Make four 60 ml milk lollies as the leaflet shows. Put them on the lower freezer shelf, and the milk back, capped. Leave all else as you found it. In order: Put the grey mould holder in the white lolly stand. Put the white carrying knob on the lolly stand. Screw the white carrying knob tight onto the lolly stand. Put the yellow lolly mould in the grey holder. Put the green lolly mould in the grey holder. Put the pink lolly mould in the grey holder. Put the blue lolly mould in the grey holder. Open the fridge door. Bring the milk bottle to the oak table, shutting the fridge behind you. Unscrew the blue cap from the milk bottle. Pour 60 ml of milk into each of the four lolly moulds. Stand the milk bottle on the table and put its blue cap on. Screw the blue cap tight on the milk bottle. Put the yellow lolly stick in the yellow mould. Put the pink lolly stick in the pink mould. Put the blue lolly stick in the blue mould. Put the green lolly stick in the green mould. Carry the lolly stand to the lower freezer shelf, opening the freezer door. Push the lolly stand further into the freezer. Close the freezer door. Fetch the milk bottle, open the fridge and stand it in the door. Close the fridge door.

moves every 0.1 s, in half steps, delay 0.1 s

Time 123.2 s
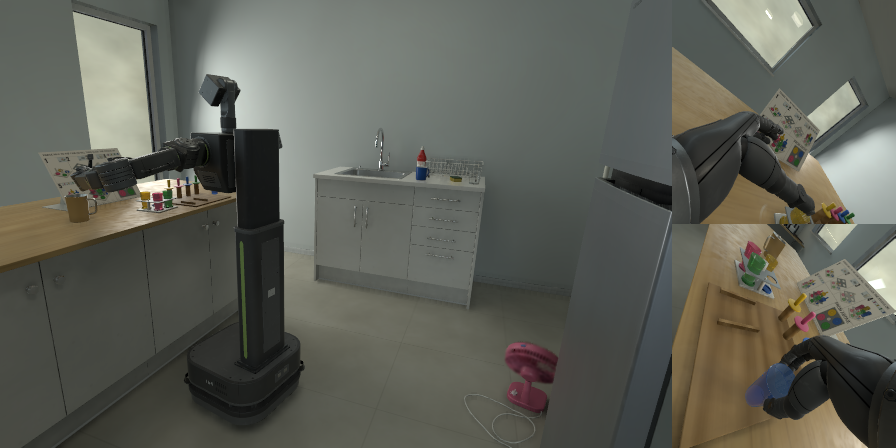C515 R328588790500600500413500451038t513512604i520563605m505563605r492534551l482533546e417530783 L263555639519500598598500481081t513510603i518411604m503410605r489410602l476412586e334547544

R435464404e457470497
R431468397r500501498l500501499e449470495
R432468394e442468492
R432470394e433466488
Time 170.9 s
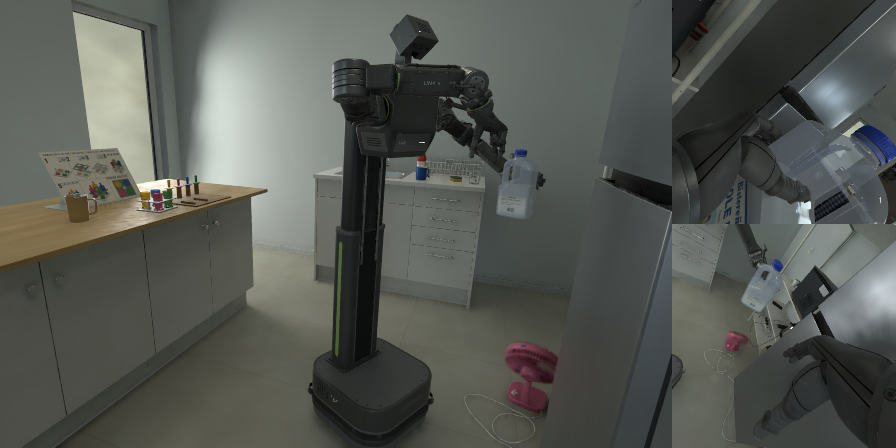C515 R604519511500600500589500546081t512489603i520589604m505589605r491534556l482532550e510477496 L682545601441499419419499559062t513501605i516427606m502426606r488425602l474425592e648509699

R494468499e502462499 L496464500e506462494
R494482499 L496478500e506480494
Le505490497
R496496500
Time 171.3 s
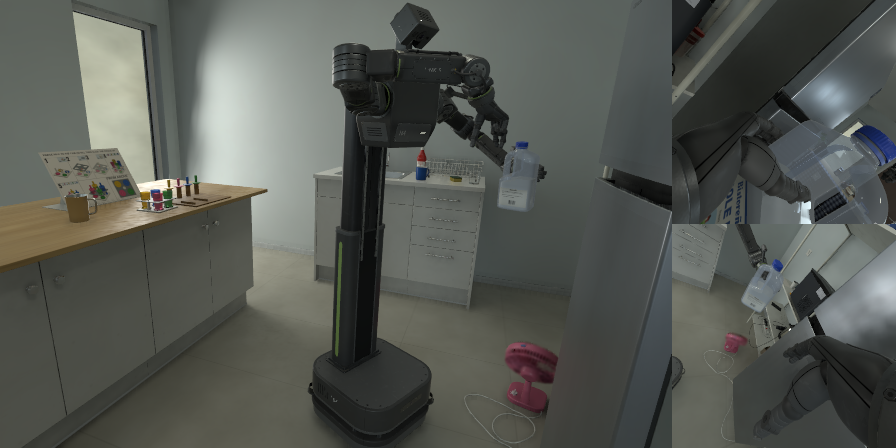C515 R604513511500600500589500546081t512489603i520589604m505589605r491534556l482532550e510470496 L682539601441499420420499559062t513501605i516427606m502426606r488425602l474425592e649503698

hold
L496492500
hold
L496492500
B499499496
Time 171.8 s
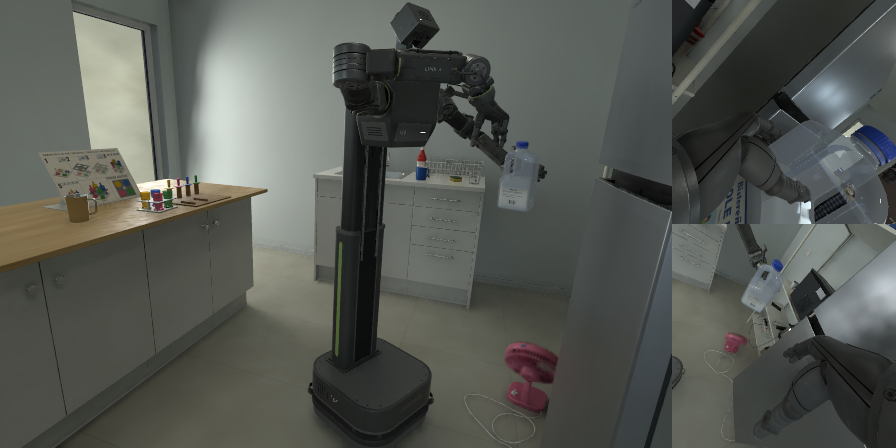C515 R604513511500600500589500546081t512489603i520589604m505589605r491534556l482532550e510470496 L682539601441499419419499559062t513501605i516427606m502426606r488425602l474425592e649502698

B498495488
B496490477
B494486466
Lt511461495l500501500 B491483456
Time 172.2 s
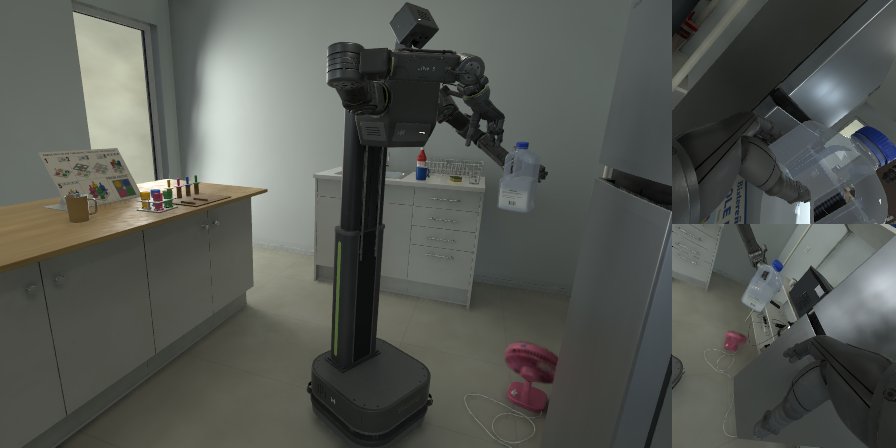C515 R599513509499600500591501542081t512489603i520589604m505589605r491534556l482532550e503470497 L680539596438499422422499562062t513501605i516427606m502426606r488425602l474425592e649502694

B490479448
B488476440
B487474433
B485472428
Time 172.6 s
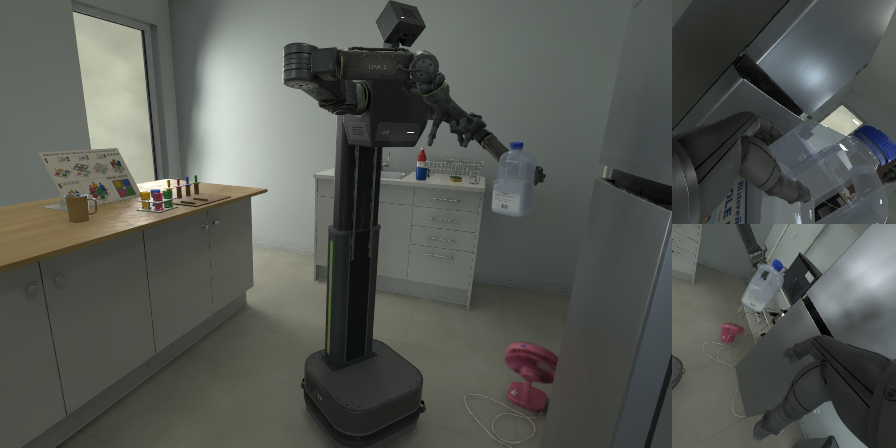C515 R570513499500600500596500527081t512489603i520589604m505589605r491534556l482532550e474470503 L664539573426499432432499574062t513501605i516427606m502427605r488426602l475426592e650502675

B485471425
B484470423
B484470423
B484470424
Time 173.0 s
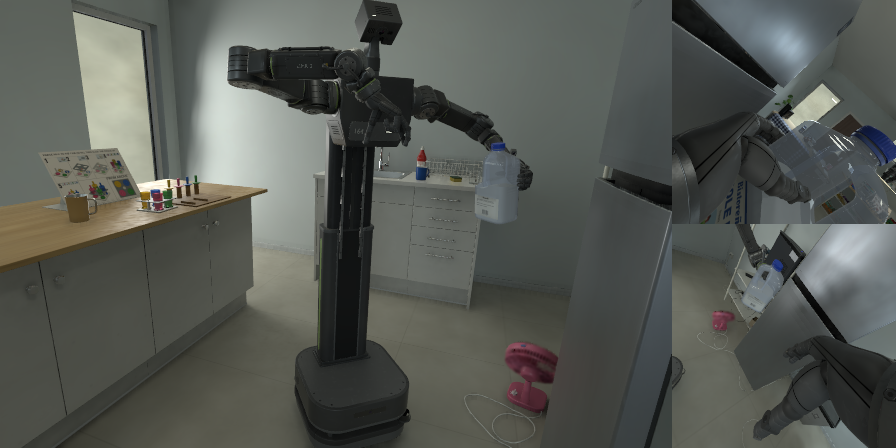C515 R529513495500600500600500505081t512489603i520589604m505589605r491534556l482532550e436470521 L637539545413499451451499587062t513501605i516427606m502427605r488426602l475426592e646502648

B485471427
B487473432
B488476438
B489479445
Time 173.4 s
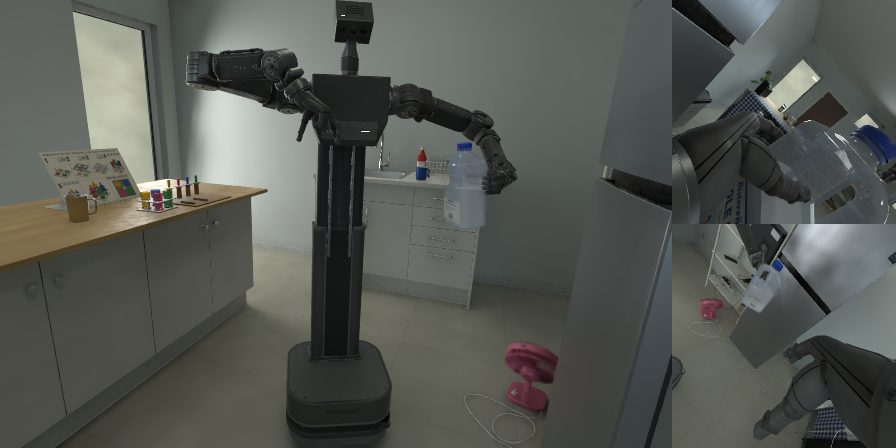C515 R487513501500600500598500482081t512489603i520589604m505589605r491534556l482532550e403470546 L604539525404499472472499596062t513501605i516427606m502426605r488426602l475426592e636502623

B491482454
B493485463
B495489473
B497494484
